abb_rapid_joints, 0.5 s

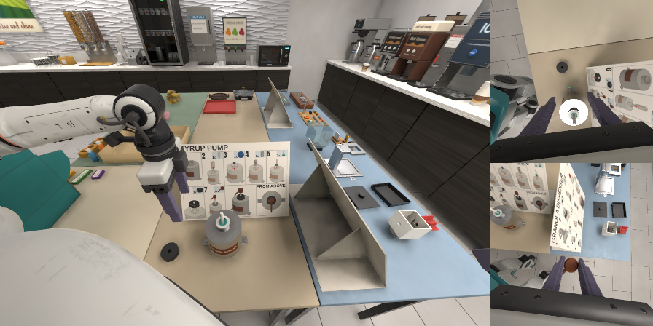R joints 125 63 -94 125 -71 89 34, 387 -215 360, 26 15 -95, 50 -87 0, 32. L joints 105 85 -93 137 -80 97 -3, 290 324 232, 0 0 -100, 83 56 0, 80. Torso joints 395. Base. Head 30 40. Camera 144 42 594, 66 38 -64, 50 -87 0
T_ROB_R: MoveAbsJ [124.8,63.1,-93.6,124.7,-70.6,88.7,33.5], vmax, fine, tool0;
T_ROB_R: g_MoveTo 32.5;
T_ROB_L: MoveAbsJ [105.4,85.2,-93.4,137.5,-80.4,97.2,-3.4], vmax, fine, tool0;
T_ROB_L: g_MoveTo 79.7;
Set_torso [395.3];
Set_base [0.0,0.0,0.0];
Set_head [29.9,40.0];

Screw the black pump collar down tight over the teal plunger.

T_ROB_R: MoveAbsJ [124.8,63.2,-93.6,124.8,-70.7,88.7,33.5], vmax, fine, tool0;
T_ROB_R: g_MoveTo 22.7;
T_ROB_L: MoveAbsJ [105.4,85.1,-93.4,137.5,-80.4,97.2,-3.2], vmax, fine, tool0;
Set_base [0.0,0.0,11.4];
Set_head [29.8,40.0];
